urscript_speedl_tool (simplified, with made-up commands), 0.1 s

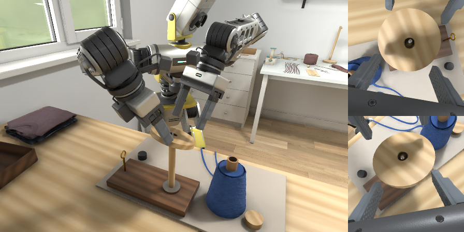R -37 257 429, 36 89 28, 62 0 -79, 80. L 40 256 489, -35 89 -29, -62 1 79, 80. Base. Camera 495, 1 46 89, 100 -2 0

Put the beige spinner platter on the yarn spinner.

right: speedl(in_tool([-0.004, -0.001, 0.010, -0.06, -0.05, -0.03]), a=5)
right: rq_move(9)
left: speedl(in_tool([-0.011, 0.010, 0.015, 0.00, 0.00, 0.00]), a=5)
left: rq_move(8)
set_base([0.000, 0.000, 0.00])
